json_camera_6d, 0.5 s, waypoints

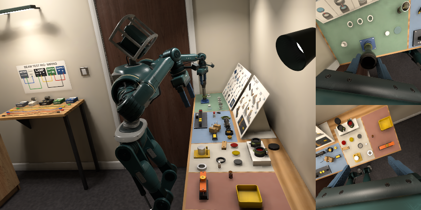R 142 -24 1078, 40 89 23, -30 36 -88, 110. L 374 -189 1998, 13 93 33, -60 34 -72, 45. Base. Camera 723, -14 -93 -34
{"right": {"position": [0.142, -0.024, 1.078], "rotation": [0.866, -0.281, -0.414, -0.305, 0.360, -0.882], "gripper": 0.110}, "left": {"position": [0.374, -0.189, 1.998], "rotation": [0.789, 0.104, -0.606, -0.600, 0.341, -0.723], "gripper": 0.045}, "base": [0.000, 0.000, 0.000]}

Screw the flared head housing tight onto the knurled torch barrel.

{"right": {"position": [0.142, -0.024, 1.078], "rotation": [0.866, -0.281, -0.414, -0.305, 0.360, -0.882], "gripper": 0.110}, "left": {"position": [0.375, -0.188, 1.998], "rotation": [-0.079, 0.345, -0.935, -0.988, 0.096, 0.119], "gripper": 0.037}, "base": [0.000, 0.000, 0.000]}
